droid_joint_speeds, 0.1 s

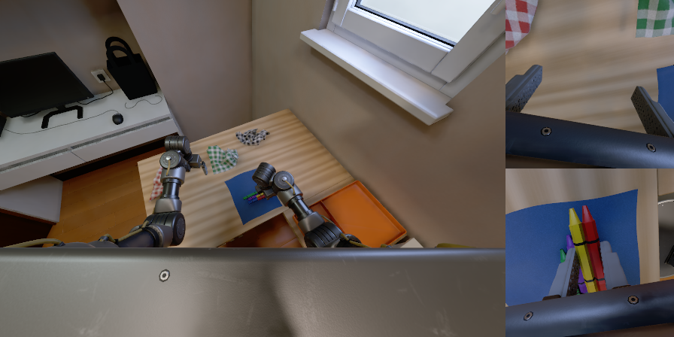R joints 15 -4 -29 80 -31 -96 122, 453 -67 62, 6 -12 -99, -89 -46 0, 26. L joints 21 1 5 81 -5 -102 -1, 542 291 114, 0 0 -100, 0 -100 0, 110. Torso joints 928. Base. Head 0 58. Camera 119 0 829, 53 0 -85, 0 -100 0

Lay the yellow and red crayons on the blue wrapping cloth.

[0.20, -0.09, -0.36, -0.35, 0.18, 0.15, 0.18, 0.78, 0.00, 0.00, 0.00, 0.01, 0.00, 0.00, 0.00, 0.00, 0.000, 0.000, 0.000, 0.00, 0.00, 0.00]
